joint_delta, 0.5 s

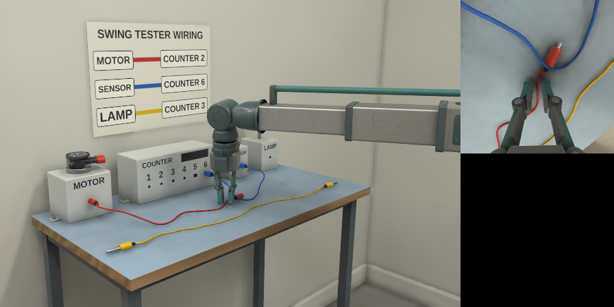R joints -22 89 165 189 -5 -88 79, 813 293 17, 5 -7 -100, -83 -55 0, 15. Torso joints 571. Base. Camera -83 1112 426, 71 -66 -23, -68 -73 0

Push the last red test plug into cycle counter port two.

R499501503503500499501485 B500500500
